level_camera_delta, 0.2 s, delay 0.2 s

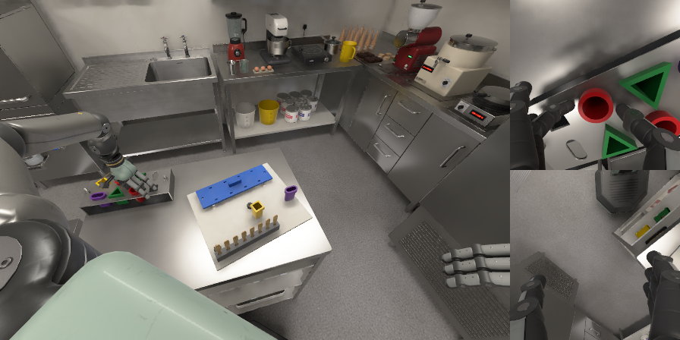R 415 384 82, 0 100 0, -90 0 43, 126, tips 0 -75 145, 23 74 147, 0 74 147, -23 74 147. L -497 666 510, 2 100 -3, -95 3 30, 53, tips 0 37 144, 23 -85 142, 0 -34 146, -23 -83 143. Base. Head 25 47. Camera 751, 0 74 68, 100 0 0

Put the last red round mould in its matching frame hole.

R500500500500500500500 L505480500501502500505t500502501i500482487m500499500r500480487 B500500500 E499500
